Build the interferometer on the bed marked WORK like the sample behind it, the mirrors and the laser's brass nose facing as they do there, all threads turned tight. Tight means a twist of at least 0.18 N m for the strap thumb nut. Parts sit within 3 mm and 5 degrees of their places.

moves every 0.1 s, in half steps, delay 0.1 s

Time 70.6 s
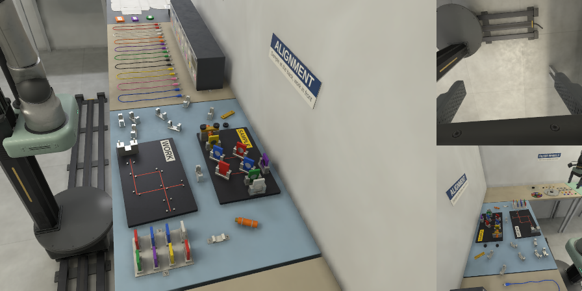C542 R360632395500600500527500404110e344568484

hold
B500496500
B500485500
B500470500
B500457501
B500448501
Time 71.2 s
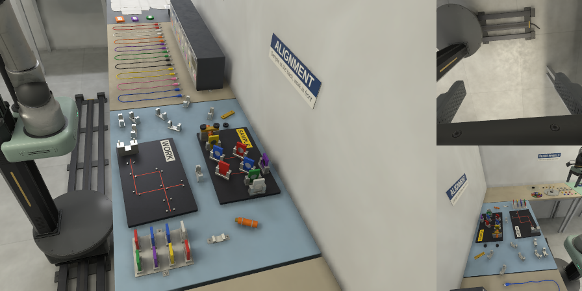C542 R364632381500600500527500404110e347568473

B500444500
B500444500
B500448501
B500457501
B500470500
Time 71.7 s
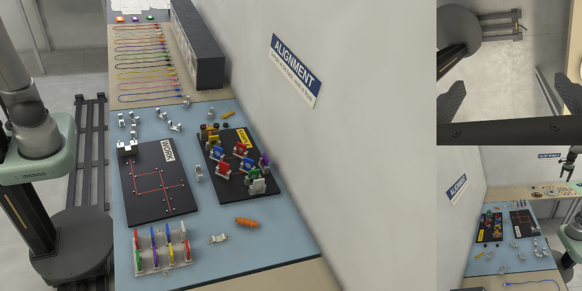C542 R372632354500600500527500404110e355568444

B500485500
hold
hold
hold
hold
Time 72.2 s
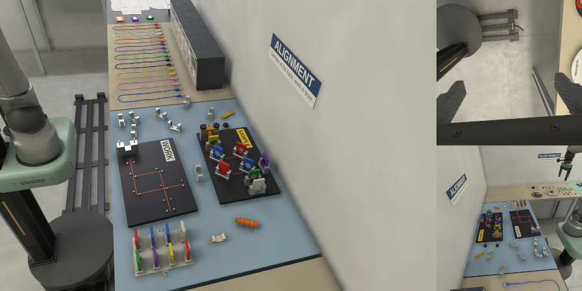C542 R373632352500600500527500404110e356568441

hold
R520508515500500500460
R542520532
R562528547
R573532554
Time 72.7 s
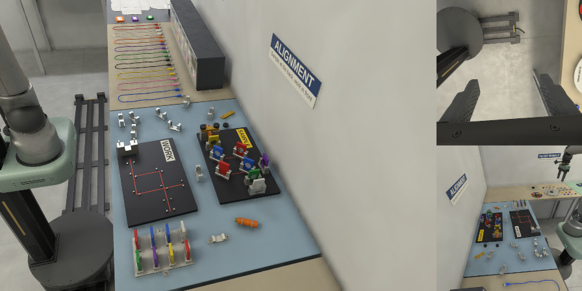C542 R381636358500600500527500404070e355567444

R580536558
R581536560
R581536560
R581534560500502500500
R580536558
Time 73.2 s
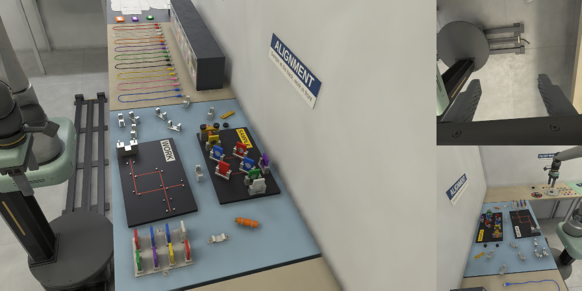C542 R404646375499600500527500404070e355567448

R578536558
R579536560
R581536560
R580536558
R580536558
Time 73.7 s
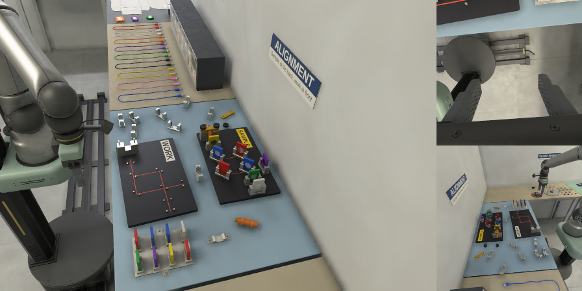C542 R429657393499600500526500404070e362568447

R581536560
R581536560
R581536560501502497500
R581536560
R578536558
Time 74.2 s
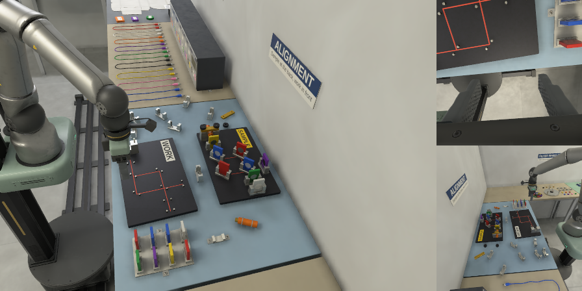C542 R449666408500600500525500403070e375571444

R580536558500500500500
R580536558e561524488
R581536560
R578534558
R579536560
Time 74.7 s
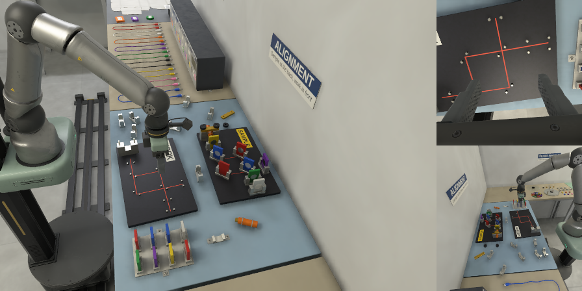C542 R474677426499600500525500403070e393578442

R581536560
R580536558499502498500
R578540557
R572542552
R553542539
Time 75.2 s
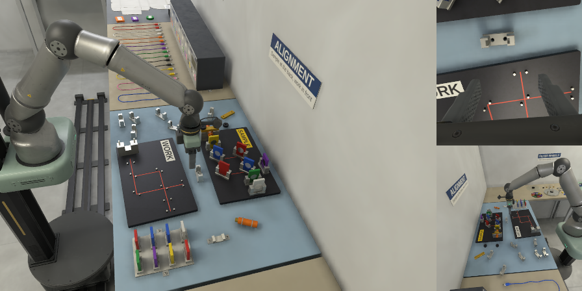C542 R495689441500600500525500403070e412590445

R531536524
R514520510
hold
hold
hold
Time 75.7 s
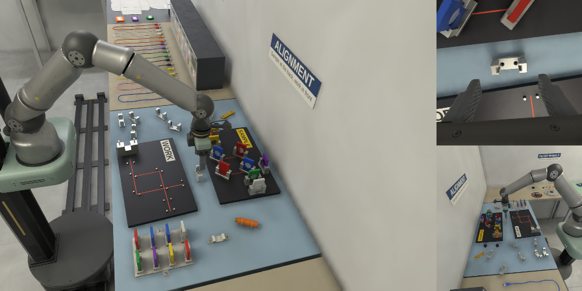C542 R498692443500600500524500403070e417594446

R499528498
R499554498
R500566500
R498560501
R498546501
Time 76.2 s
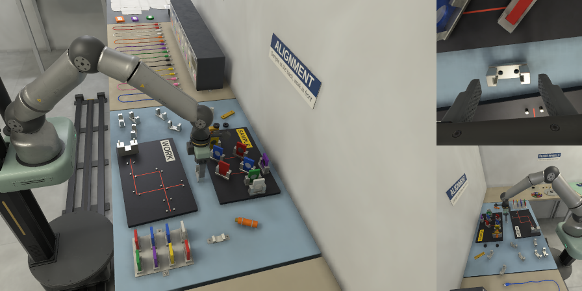C542 R498707443500600500524500403070e421599446

R500530500
hold
R500504500
hold
R500500500
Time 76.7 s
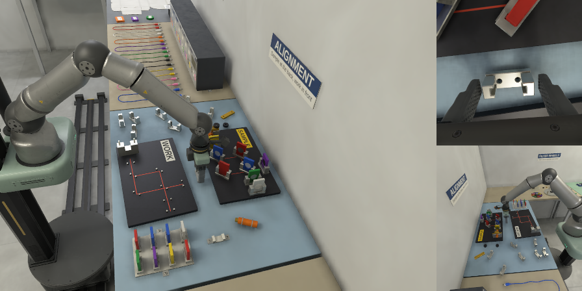C542 R498709443500600500524500403070e422600446

R500500500500500500460
R500500500500500500460
R500500500500500500460
R500500500500500500490
R500500500500500500490
R500500500500500500490
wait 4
R496476495500508500500
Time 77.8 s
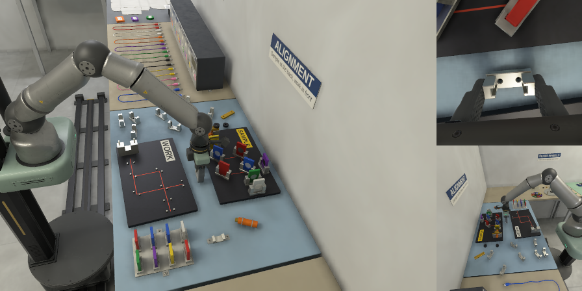C542 R498709443500600500525500403057e422600446

R493454485500518500500
R486452471500536500500
R479464456501554502500
R474474447500560500500
R470484442500560500500
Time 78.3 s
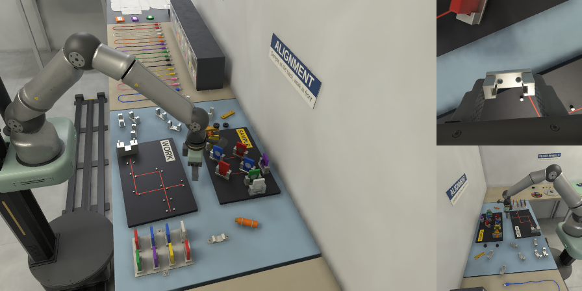C542 R492698432500600500480500402057e416594445

R470492440500560500500
R472496440500560500500
R472498440500558500500
R470500440500558500500
R470500440500560500500
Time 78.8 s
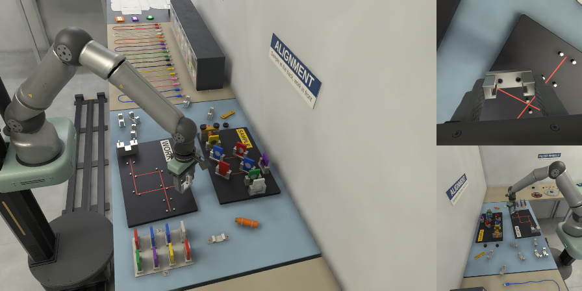C542 R484698416500600500429500429057e412591443

R470502440500560500500
R472506442500558500500
R474512446500552500500
R480518458500532500500
R487520473500512500500
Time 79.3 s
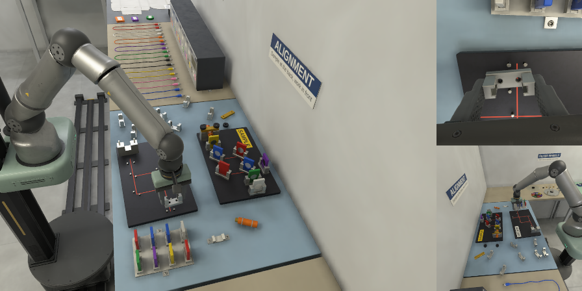C542 R477700402501600500406501465057e412591440

R494512487
hold
R500500500
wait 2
R501504502
R501508502
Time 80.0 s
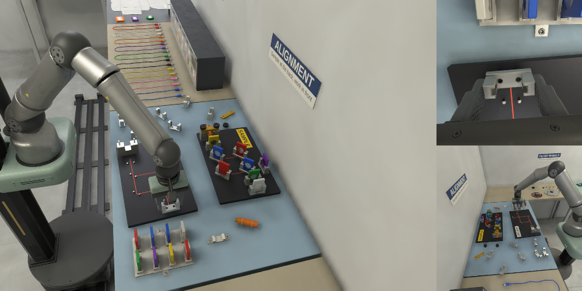C542 R476702400500600500406500466057e413592439

R501508502
R500508500
R500508500
R500510500
R500512500498502501500
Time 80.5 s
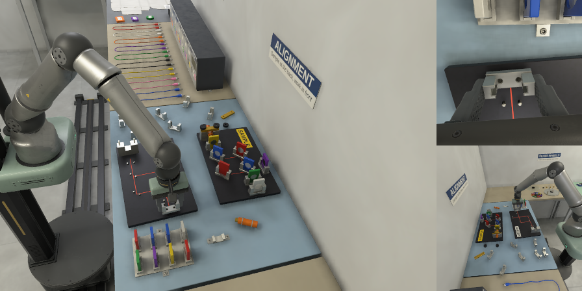C542 R476704401500600500406500466057e414593439

R502510499
R500504500500500500500
hold
hold
R502502499500500500513
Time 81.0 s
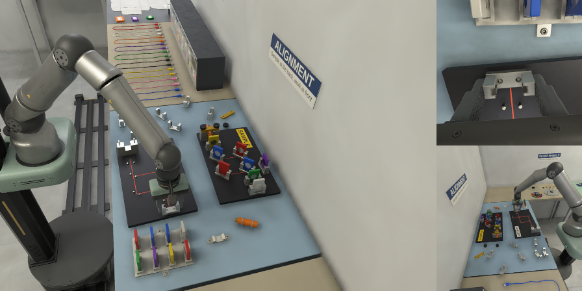C542 R476706401500600500406500467057e414593439

hold
R500502500
hold
hold
hold
R498472501
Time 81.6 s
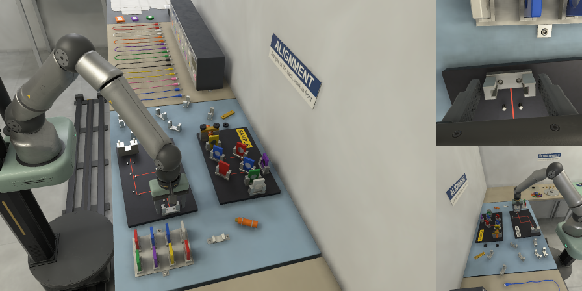C542 R476706401500600500406500467070e415594439

R494448508500498500500
R479446539500490500500
R464458569500480500500
R456470584500472500500
R454484585500466500500
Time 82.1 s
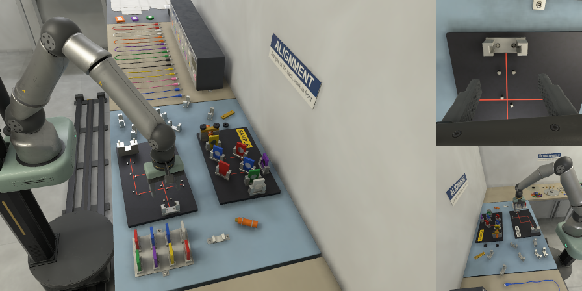C542 R468694416500600500413500451070e403583446

R457490586501464502500
R457490586501464502500
R455490586500464500500
R454490585500464500500
R454490585501462502500
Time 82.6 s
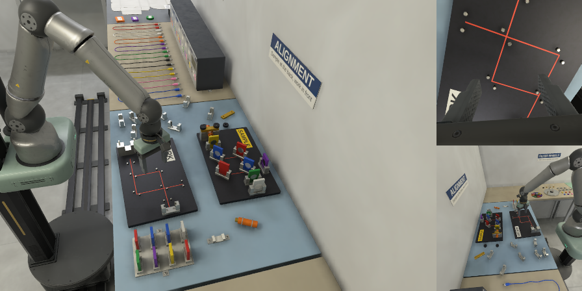C542 R457691438500600499433500426070e389575454

R457490586501462502500
R455490587500464500500
R454490585502464499500
R456490584503464501500
R456492584501464502500
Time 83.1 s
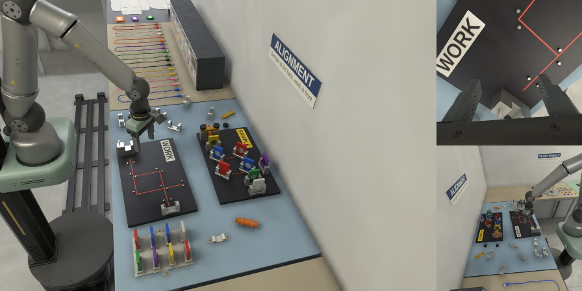C542 R445688462500600500463500407070e376570458

R455494587500464500500
R455496587500464500500
R454502585501464502500
R456510584501464502500
R459524581500466500500
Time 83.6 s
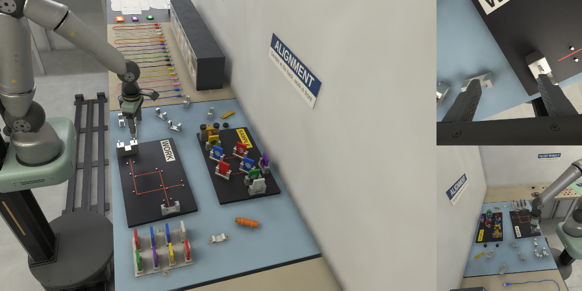C542 R431689488500600499501499400070e370569462

R461540574500470500500
R474546549503482501500
R487544523
R496528508500498500500
hold
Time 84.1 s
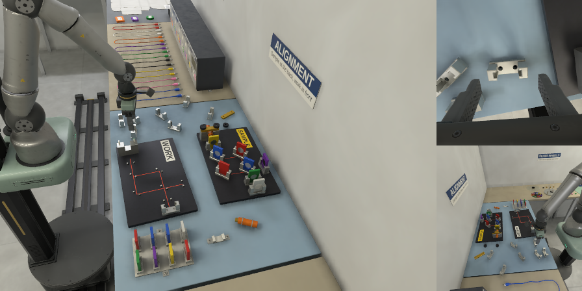C542 R426699498500600500514500401070e377571467

hold
hold
R500516500
R500532500
R501538502
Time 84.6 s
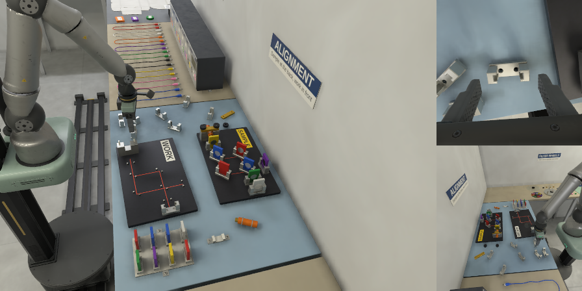C542 R426704498500600500513500401070e380572469

R500536500
R500528500
R500518500502502499500
hold
R500502500500500500500
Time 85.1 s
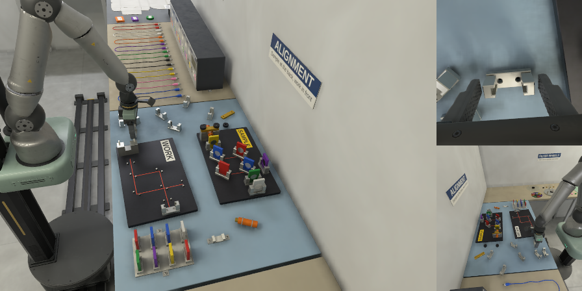C542 R426709498500600500513500401070e385574471

hold
hold
R500500500500500500460
R500500500500500500460
R500500500500500500460
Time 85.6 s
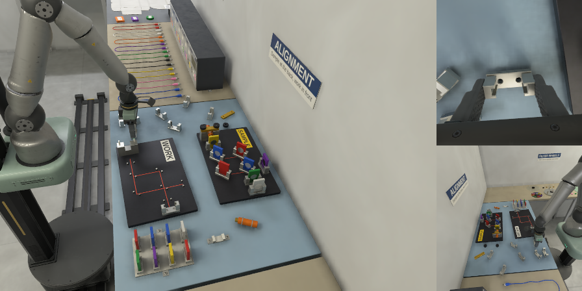C542 R426709498500600500513500401057e385574471

R500500500500500500490
R500500500500500500490
R500500500500500500490
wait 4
R501474497500502500500
R503444495500506500500
R507422483500516500500
R517416469500526500500
R526424451500534500500
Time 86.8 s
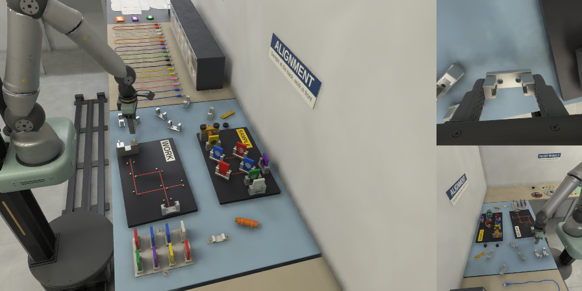C542 R428693494500600500501500400057e372570465

R534438438500536500500
R541458427500536500500
R543474419498536501500
R546488415498536501500
R548498415500536500500
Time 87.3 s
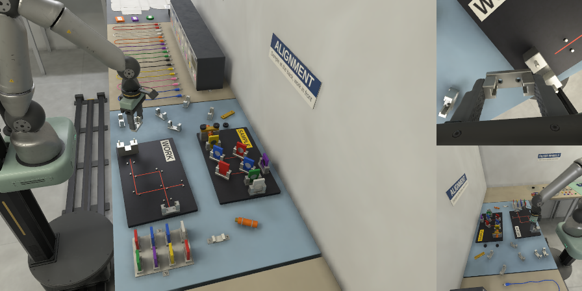C542 R439683473500600500466500406057e369569460

R548506415500536500500
R546512415500536500500
R546516417499536498500
R546518417499536498500e548514480
R546518415498536501500
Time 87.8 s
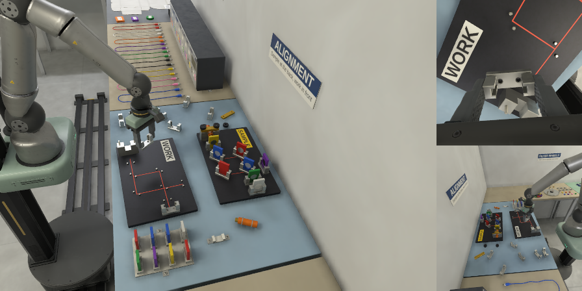C542 R452686450500600500436500424057e381572456

R546518415500536500500
R545518418500536500500
R544518416499536498500
R546522417499536498500
R545526420500536500500
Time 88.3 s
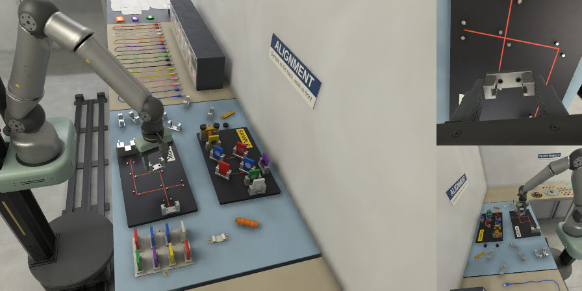C542 R463691428500600501415500448057e396579450

R541532426498530501500
R534536436497522499500
R522536459499512498500
R512532479
R506518492
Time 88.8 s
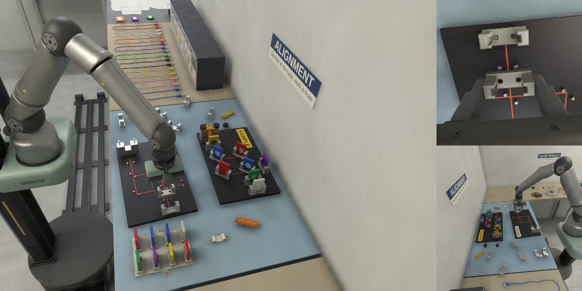C542 R473701411500600500406500467057e408587444

hold
hold
hold
hold
R499500503
hold
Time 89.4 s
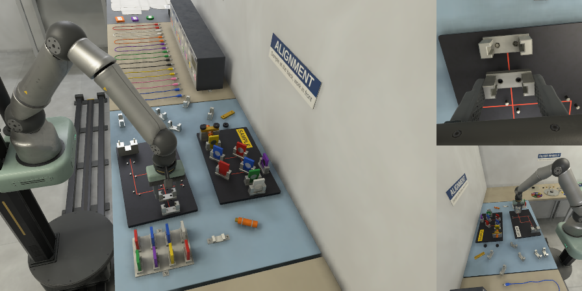C542 R473702411500600500406500467057e409588443

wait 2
R500500500
R500504500
R500508500
R500510500
R500510500
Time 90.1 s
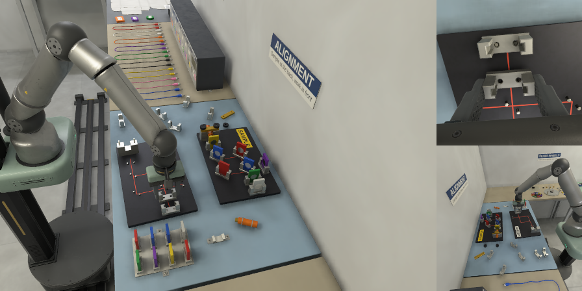C542 R473703411500600500406500467057e409588443

R500510500
R500508500
R500508500
R500506500
hold
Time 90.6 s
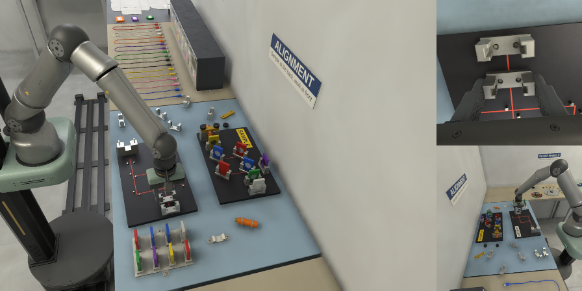C542 R473706411500600500406500467057e411589443

hold
R500502500500500500513
hold
hold
hold
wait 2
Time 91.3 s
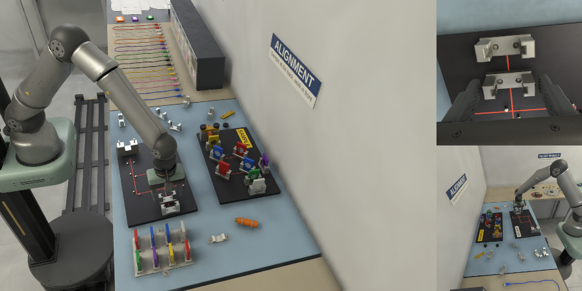C542 R473706411500600500406500467070e411589443

R499472504
R500448513500496500500
R497450543500480500500
R495466575501460502500
R495482588500446500500
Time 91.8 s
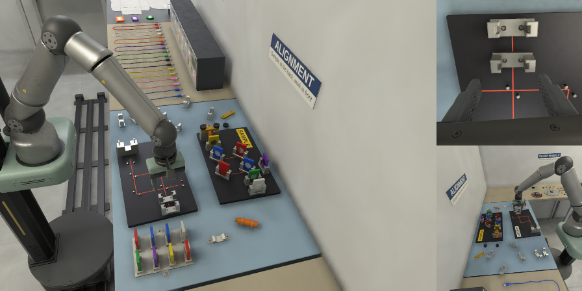C542 R472696421500600500412500452070e404584447

R495494586500438500500
R495500582500436500500
R495500582500436500500
R495500582500436500500
R496500583500436500500
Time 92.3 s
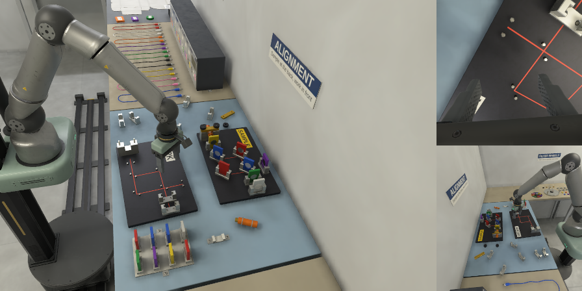C542 R471695444500600500456500410070e400581453

R496500583501438502500
R495498582500438500500
R495500582500436500500
R495500582500436500500
R495500582502436499500
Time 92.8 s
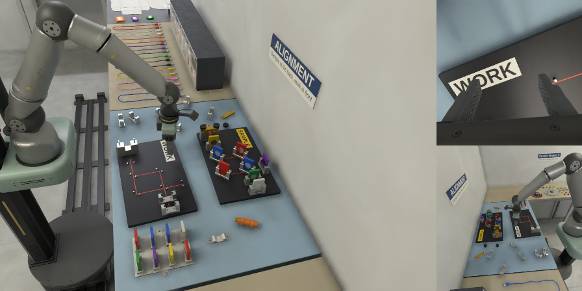C542 R470695470500600500523500403070e400580458

R495498582502436499500
R495500582500438500500
R496500583500438500500
R495500582501436502500
R495500582500436500500
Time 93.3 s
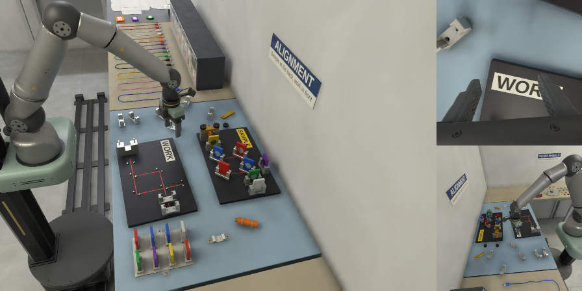C542 R469695493500600500576500435070e402582462

R495504586500440500500e520516515
R495508586500446500500
R497516566500464500500
R496522546502484499500
R499516523
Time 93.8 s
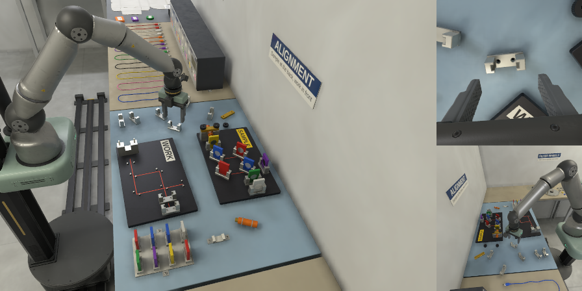C542 R468698510500600500594500465070e408587467

R500504506500500500500
hold
R500500500
R502504499
R500516500
